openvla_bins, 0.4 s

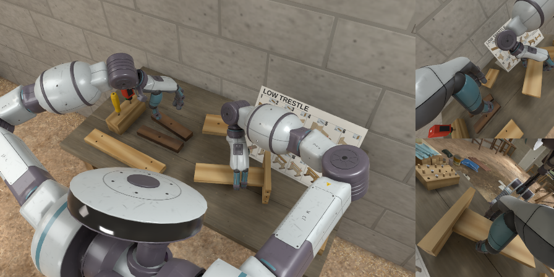R 128 136 1351, 8 61 79, -10 80 -60, 68, tips 22 14 153, 30 102 154, 6 103 154. L -139 -101 1255, 4 64 77, -78 50 -37, 60, tips 21 -18 153, 30 -98 155, 6 -99 155. Base. Camera 1222, -4 -64 -77

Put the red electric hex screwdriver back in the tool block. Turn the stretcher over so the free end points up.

128 121 120 141 123 185 114 128 128 128 128 128 128 128 128 128 128 128 128 128 128 128 129 128 128 128 128 128 128 128 128 128 128 128 128
